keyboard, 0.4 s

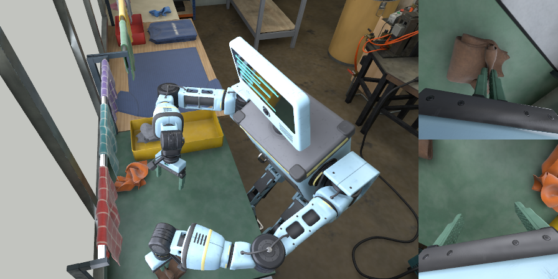R -142 941 618, -10 98 -15, -84 0 54, 100. L -144 1038 322, -8 99 -7, -76 -11 -64, 6. Base. Camera 1086, 1 75 66, 100 -2 0

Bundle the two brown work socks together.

L> a1 f1 s1 k1 j1
